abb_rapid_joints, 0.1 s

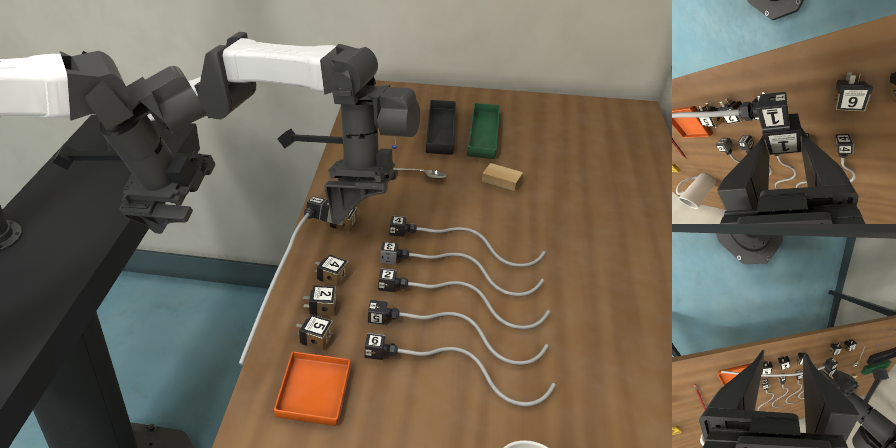R joints 35 4 96 61 84 45, 310 -65 1005, 21 28 -94, 12 94 31, 52. L joints 16 70 14 87 78 9, 532 124 894, 10 -25 -96, 14 96 -24, 40. Camera 709 -816 1610, -15 78 -61, 98 18 -1
T_ROB_R: MoveAbsJ [34.8,3.6,96.1,60.8,83.5,44.6], vmax, fine, tool0;
T_ROB_R: g_MoveTo 52.0;
T_ROB_L: MoveAbsJ [15.5,70.0,13.8,86.6,77.6,9.3], vmax, fine, tool0;
T_ROB_L: g_MoveTo 39.8;

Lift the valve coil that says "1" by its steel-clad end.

T_ROB_R: MoveAbsJ [33.4,0.5,101.4,51.2,81.6,45.5], vmax, fine, tool0;
T_ROB_L: MoveAbsJ [15.0,68.2,17.6,86.1,75.7,16.9], vmax, fine, tool0;
T_ROB_L: g_MoveTo 29.8;
